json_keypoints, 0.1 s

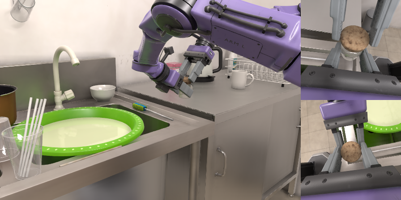R 580 48 557, 2 64 -77, 100 -4 0, 48. L 580 60 507, -3 -82 -57, -100 4 0, 46. Camera -57 762 725, 73 -63 -26, -65 -76 0
{"right": {"points": [577.5, -28.8, 649.5, 546.4, 49.2, 557.2, 614.6, 46.7, 557.3]}, "left": {"points": [584.5, 157.9, 575.7, 547.4, 61.0, 507.0, 613.6, 58.3, 506.8]}}

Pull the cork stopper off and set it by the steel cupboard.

{"right": {"points": [577.5, -29.2, 673.2, 554.4, 48.6, 581.0, 606.3, 46.6, 581.0]}, "left": {"points": [584.5, 157.5, 575.8, 554.5, 60.3, 507.0, 606.5, 58.3, 506.9]}}
